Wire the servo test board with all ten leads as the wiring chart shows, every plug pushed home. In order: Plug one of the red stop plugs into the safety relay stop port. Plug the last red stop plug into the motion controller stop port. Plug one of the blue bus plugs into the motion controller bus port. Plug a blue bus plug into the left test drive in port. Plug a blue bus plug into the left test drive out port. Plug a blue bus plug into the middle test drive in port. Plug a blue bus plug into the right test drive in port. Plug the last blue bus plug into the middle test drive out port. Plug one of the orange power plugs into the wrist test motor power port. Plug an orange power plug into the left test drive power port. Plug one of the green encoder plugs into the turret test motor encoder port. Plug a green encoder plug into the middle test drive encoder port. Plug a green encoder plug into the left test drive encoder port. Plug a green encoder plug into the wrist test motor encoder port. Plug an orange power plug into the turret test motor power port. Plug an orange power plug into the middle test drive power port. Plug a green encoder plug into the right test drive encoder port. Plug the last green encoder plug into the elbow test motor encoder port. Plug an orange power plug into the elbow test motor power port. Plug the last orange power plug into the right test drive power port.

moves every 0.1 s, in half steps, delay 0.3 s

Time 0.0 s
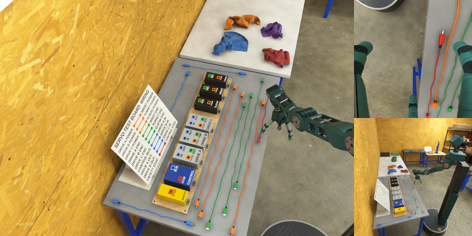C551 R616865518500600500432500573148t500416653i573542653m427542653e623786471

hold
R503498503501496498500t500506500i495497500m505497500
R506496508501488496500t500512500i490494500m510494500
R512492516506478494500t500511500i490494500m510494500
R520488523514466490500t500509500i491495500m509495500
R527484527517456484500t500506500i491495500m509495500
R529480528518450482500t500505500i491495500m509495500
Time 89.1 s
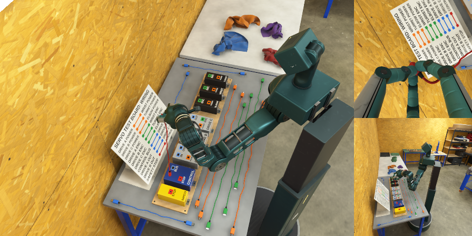C551 R473768466450565556481555419002t500499646i512507652m488507652e524800433

Ri475487483m525487483
Ri475487483m525487483
Ri475487483m525487483
Ri475487483m525487483
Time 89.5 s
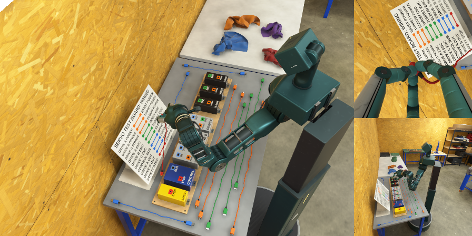C551 R473768466449565557481555419002t500499646i512507652m488507652e524800433

R501500502501500496500i475487483m525487483
R503500505502500492500i475487483m525487483
R508502509501502490500i475487483m525487483
R510504514502504488500i475487483m525487483
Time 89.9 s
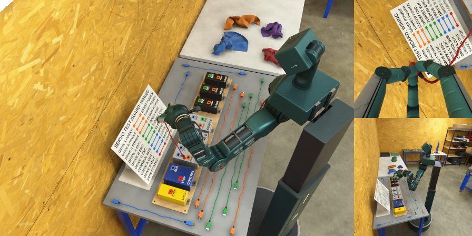C551 R473768466450565557481556419002t500499646i512507652m488507652e524800433

R517504520502506488500i475487483m525487483
R522504525500508487500i475487483m525487483
R526504533498510485500i475488483m525487483
R528504538496512484500i475488483m525487483
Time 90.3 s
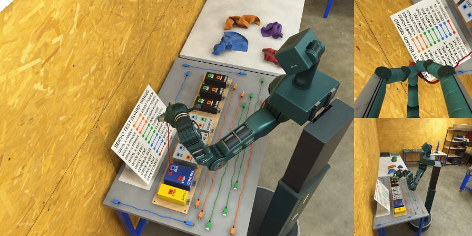C551 R475769469456568558484558420002t500499646i512507652m488507652e523799434

R530502545497514482500i475488483m525487483
R530500551496514480500i475488484m525487484
R531500556496514478500i475488484m525487484
R532502558496514478500i475488483m525487483
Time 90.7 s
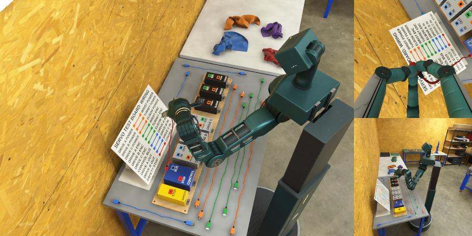C551 R481770476468573560484559420002t500499646i512507652m488507652e521798437

R534502559496516480500i475488483m525487483
R532502558495516482500i475488483m525487483
R531500556495514484500i475488483m525487483
R528500552494514486500i475488483m525487483
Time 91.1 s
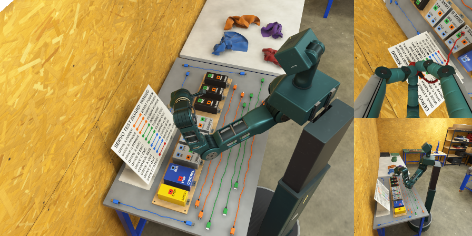C551 R488770488487578561485559421002t500499646i512507652m488507652e518797445

R523498547495512490500i475488483m525487483
R519496541497510491500i475488483m525487483
R515496534496508493500i475488483m525487483
R510496528498504493500i475488483m525487483
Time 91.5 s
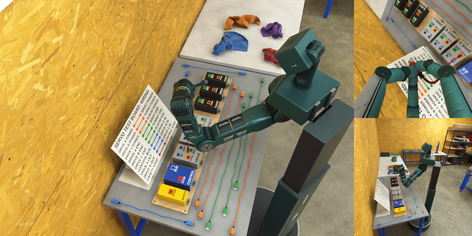C551 R495771499502582558483557420002t500499646i512507652m488507652e514795455

R506498523498502493500i475488483m525487483
R504500516498502493500i475488483m525487483
R503500509i475488483m525487483
Ri475488483m525487483
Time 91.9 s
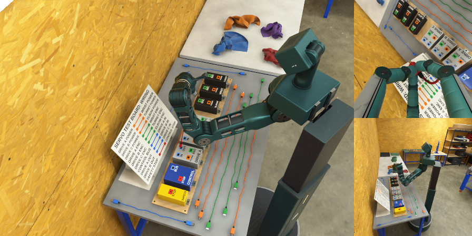C551 R497770506509583556483556419002t500499646i512507652m488507652e513794461

Ri475488483m525487483
Ri475488483m525487483
Ri475488483m525487483
Ri475488483m525487483
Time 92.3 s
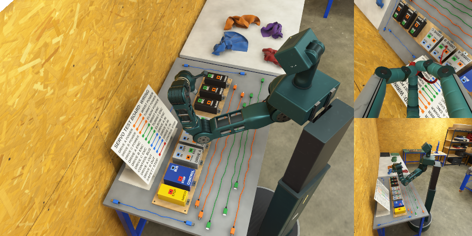C551 R498770508512583555484556419002t500499646i512507652m488507652e513793464

Ri475488483m525487483
Ri475488483m525487483
Ri475488483m525487483
Ri475488483m525487483
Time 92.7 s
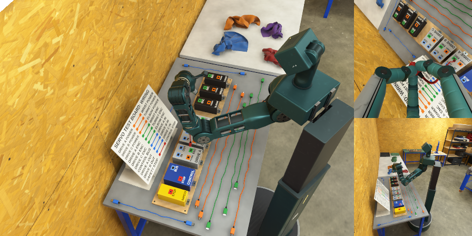C551 R498770508512583555484556419002t500499646i512507652m488507652e513793464

Ri475488483m525487482
Ri475488483m525487482
Ri475488483m525487482
R498502499i475488483m525488483
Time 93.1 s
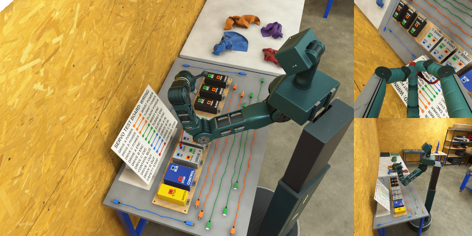C551 R498770508512583555484556419002t500499646i512507652m488507652e513793464

R498506499501498498500i475488483m525488483
R496514499499496496500i475488483m525488483
R494522498497494495500i475488483m525488483
R492528500498492493500i475488483m525488483
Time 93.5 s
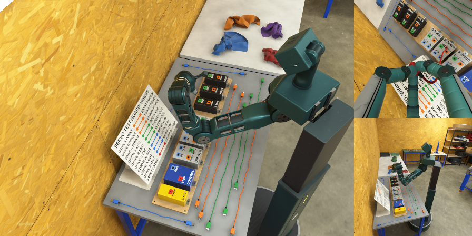C551 R498770508512583555484556419002t500499646i512507652m488507652e513794464

R492534500498490493500i475488483m525488483
R490536493497488491500i475488483m525488483
R490534486497488491500i475488483m525488483
R487530475499486491500i475488483m526488482
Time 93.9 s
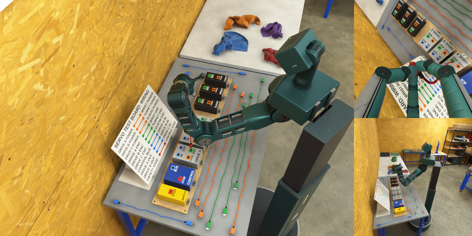C551 R496775508513583555491556418002t500499646i512507652m488507652e514797463

R485526466498484493500i475488483m526488482
R485524454498482493500i475488483m526488483
R483522445498480493500i475488483m526488483
R483522440498480493500i475488483m526488482
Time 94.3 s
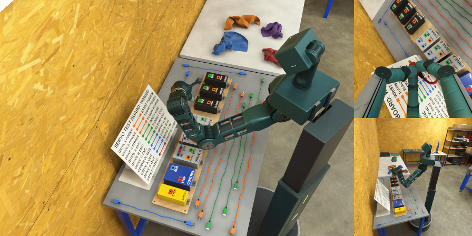C551 R494782504513583555502555416002t500499646i512507652m488507652e517802462

R483522440498480493500i475488483m526488482
R482526442498480493500i475488483m526488482
R480530444500478494500i475488483m526488482
R479534445499478491500i475488483m526488482
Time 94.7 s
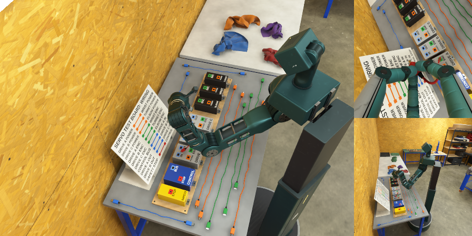C551 R490787492509583555517553417002t500499646i512507652m488507652e520805454

R478538447497478491500i475488483m526488482
R477544451493476489500i475488483m526488482
R474552456490474486500i475488483m526488482
R469560459484472485500i475488483m526488482
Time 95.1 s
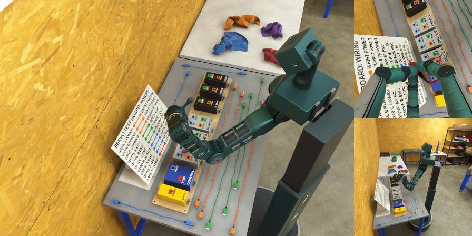C551 R486794480506583556533551421002t500499646i512507652m488507652e524809447

R466562460480472483500i475488483m526488482
R465562456478470483500i475488483m526488482
R467562452474470482500i475488483m526488482
R466558446470472482500i475488483m526488482
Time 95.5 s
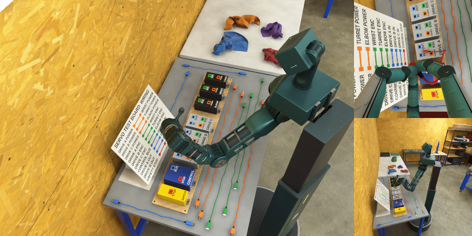C551 R480806471505587550553540425002t500499646i512507652m488507652e527812444

R468552442467474484500i475488483m526488482
R468548440465478485500i475488483m526488482
R471548439461482484500i475488483m526488482
R478554441457490483500i475488483m526488482
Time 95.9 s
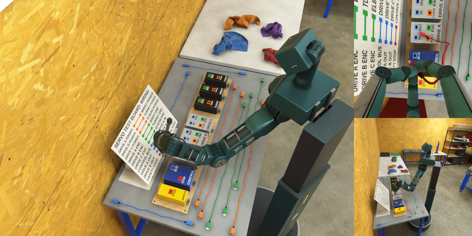C551 R473819459509594534572518433002t500499646i512507652m488507652e527812445

R485560445453500482500i475488483m526488482
R495564455452510479500i475488483m526488482
R505568462453516475500i475488483m526488482
R511572470456520474500i475488483m526488482
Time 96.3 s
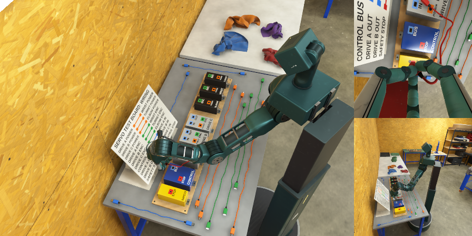C551 R468831445520598508579489440002t500499646i512507652m488507652e524808446

R516572476460524475500i475488483m526488482
R516568482468524480500i475488483m526488482
R512562487476520484500i475488483m526488482
R507548492485512489500i475488483m526488482
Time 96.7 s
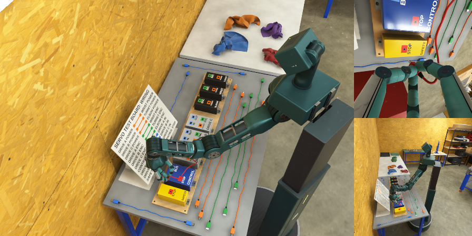C551 R470845436536589474567455440002t500499646i512507652m488507652e522808453

R503536497491506495500i475488483m526488482
R502524499496504499500i474488483m526488482
R502516501i474488483m526488482
Ri474488483m526488482
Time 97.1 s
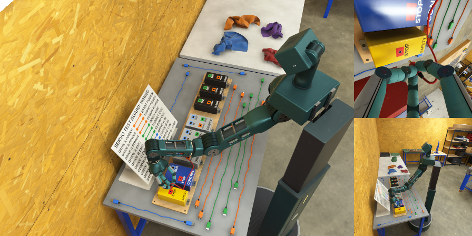C551 R473857433542579456554439441002t500499646i512507652m488507652e522810458

Ri474489483m526488482
Ri474489483m526488482
Ri474489483m526488482
Ri474489483m526488482
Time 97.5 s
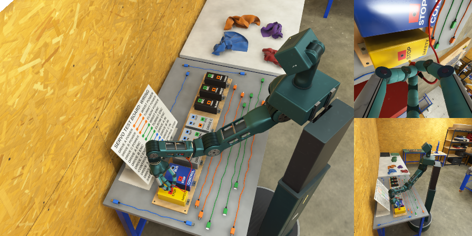C551 R473860433542579455553439441002t500499646i512507652m488507652e523811458

R500502500i474489483m526488482
R498506501i474489483m526488482
R495510503i474489483m526489482
R494514505498500499500i474489483m526489482
R495518503i474489483m526489482
R495518503498500499500i474489483m526489482
R498514501i474489483m526489482
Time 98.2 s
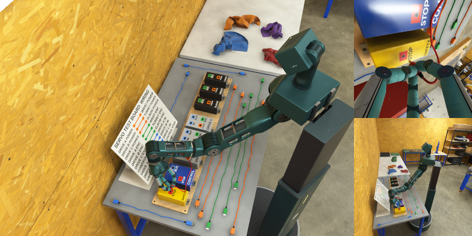C551 R472861433541579455553439441002t500499646i512507652m488507652e523811459

R499512502i474489483m526489482
R499510502i474489483m526489482
R500508500i474489483m526489482
Rt500505497i474489483m526489483
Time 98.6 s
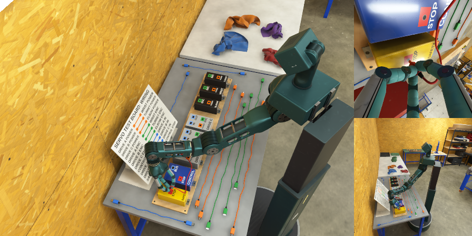C551 R471865434542578454552437442002t500499646i512507652m488507652e522809459

Ri474489483m526489483
Ri474489483m526489483
Ri474489483m526489483
Rt500506496i473488481m528488481
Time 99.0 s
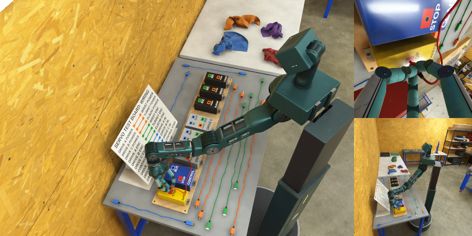C551 R471866434542578454553437442002t500500646i512507652m488507652e522809459

R501506498t500510493i469485476m532485476
R501508498i468485476m532485475
R501512498i468485476m532485475
R502516499i468485476m532485475
R503520497i468485476m532485475
R503524497500500500500i468485476m532485475
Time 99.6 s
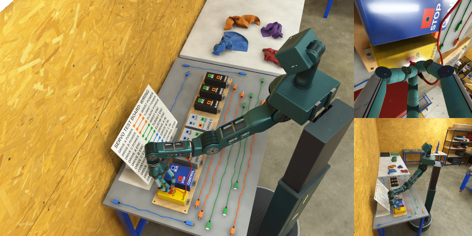C551 R471866434542578454553437442002t500500646i511507652m489507652e521809459

R504524495i468485476m532485475
R504520495i468485476m532485475
Ri468485476m533485475
Rm530483476
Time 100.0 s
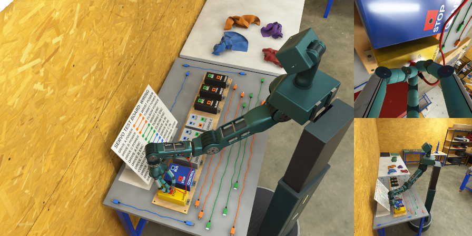C551 R471868434542578453553437443002t500500645i512507652m489507652e521809459

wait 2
R502508499t500506497i480489488m520489488
R501500498t500501499i496498498m504498498
R501500498t500499500i501500500m499500500
Rt500498500i501500500
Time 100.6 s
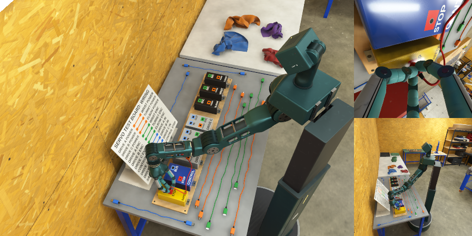C551 R471868434542578453553437443002t500501645i512507652m488507652e521809459

Rt500498500i501500499m499501499
R500500500t500497500i501501499m498501499
R499496502t500488503i506503500m494503500
R496488505t500485505i506504500m493504500
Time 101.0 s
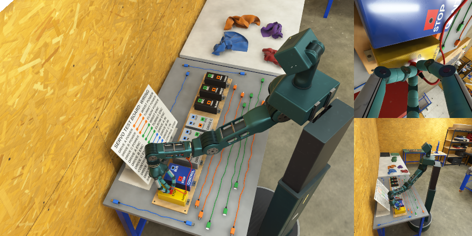C551 R471867434542578453553437442005t500499645i514508653m487508652e522809459

R491476510t500486505i504502500m496502500
R488466513t500491503m499501500
R489464515t500495502
R490466514
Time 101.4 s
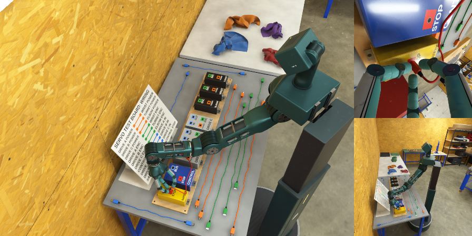C551 R471866434542578454553437442022t500486649i519511652m481511652e522809459

R491474510
R494482506t500499501
hold
hold
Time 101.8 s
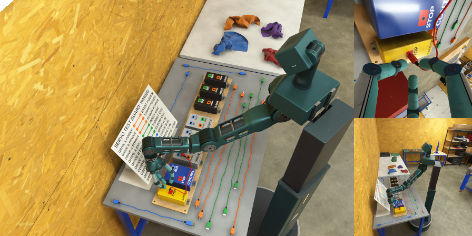C551 R468858437542578454553438442027t500479652i519511652m481511652e519806461

hold
R503500497506500506500
R506502494513498512500
R512504487523498520500
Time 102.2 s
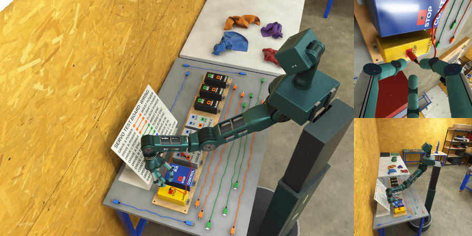C551 R468857438542578454553437442028t500478653i519511652m481511652e518804461

R516504482532500526500
R519506479536500532500
R519506479536500532500
R519506479537500530500
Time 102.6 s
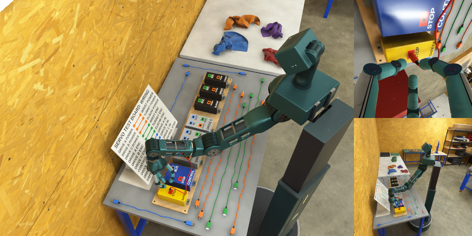C551 R469858436533587464559451436028t500478653i519511652m481511652e523810458

R517506480535500529500
R513506485527500523500
R509504490518500516500
hold
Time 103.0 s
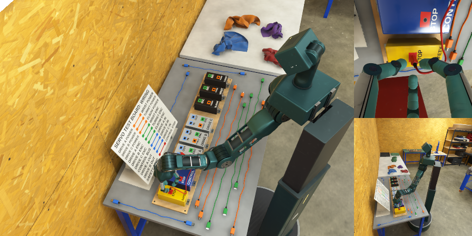C551 R472859433510599489567485427028t500478653i519511652m481511652e535821449

hold
hold
hold
Rt500502500i498499501m501499501
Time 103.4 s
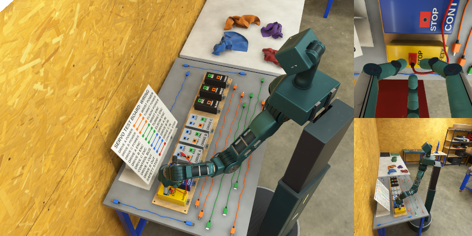C551 R473860431500600500567500426028t500478653i519511652m481511652e541825445

Rt500504499i497498499m503498499
Rt500512495i486492494m513492494
Rt500502499i498499499m502499499
Rt500506497i492495496m508496496
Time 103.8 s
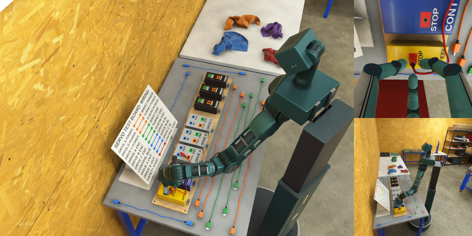C551 R473860431500600500567500426026t500479653i519511653m481511652e541825445

Rt500497502i504502503m496502503
R500500500502500501500t500500502i501500503m499501503
Ri501501503m498501503
Rt500503501i498499501m502499501
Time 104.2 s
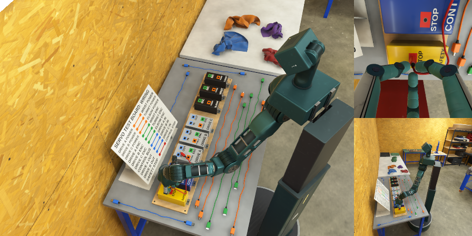C551 R473860431500600500567500426009t500487650i511506649m489506649e541825445

Rt500504500i496498500m504498500
Rt500504500i496498500m504498500
Rt500504500i496497500m504498500
Rt500504500i496497500m504498500
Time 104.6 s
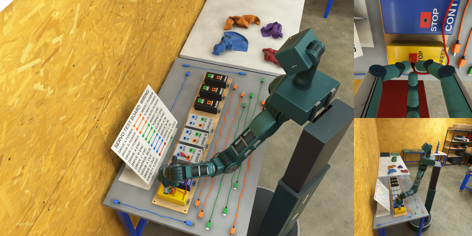C551 R473860431500600501567500426011t500487652i512507652m487507652e541825445

Rt500504500i495497500m504498500
Rt500504500i495497499m505497500
R499504502t500505500i498499499m505497499
R499508502t500506500m507496499
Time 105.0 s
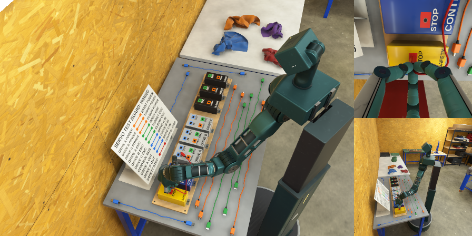C551 R473860431500600501567500426002t500492652i508505653m491505653e541825445

R502514501t500506497i491495495m509495495
R504520501t500510494i484491491m515491491
R504526501t500508495i488493494m512493493
R504528501
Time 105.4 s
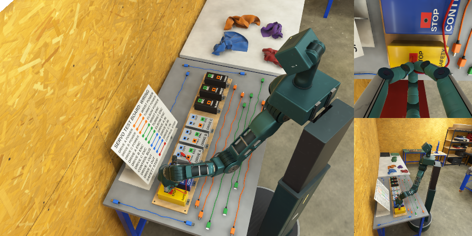C551 R473860432500600501567501426001t500494654i509505654m492505655e541825445

R504530501
R504530501
R504530501
hold
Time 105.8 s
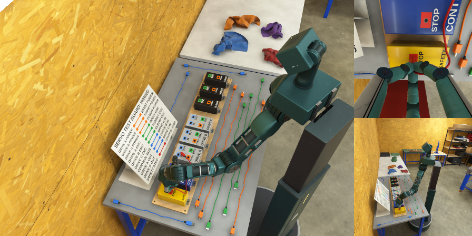C551 R473860432498600500567501426000t500494653i507504653m492505654e541826445

hold
R502514501t500506497i491495495m510494495
R500502500t500497499i500500498m501499497
R500502500t500487499i510506499m491505498
R500502500t500484500i513508500m488507499
Rt500487500i514508500m487507500
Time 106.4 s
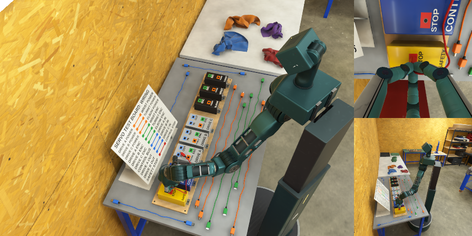C551 R473860432499600500567501426000t500493653i507504653m492505654e541826445

Ri507504500m493504500
R502492501t500498500m498501500
R500484500
R498472499
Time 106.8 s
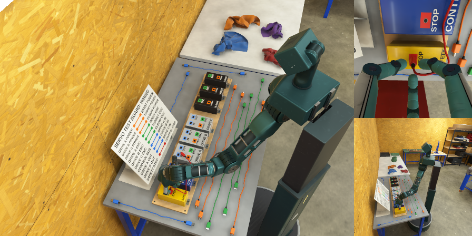C551 R473860432500600501567500426029t500477652i520511652m480511652e541826445

R500464500
R500466500
R502478501
R500488500
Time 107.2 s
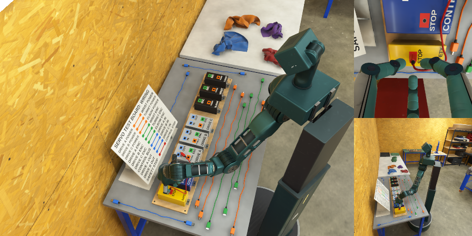C551 R473856431500600501567501426031t500476652i521512652m480512652e540825444

hold
hold
hold
R506492514505502506500t500502499i498499499m502499499
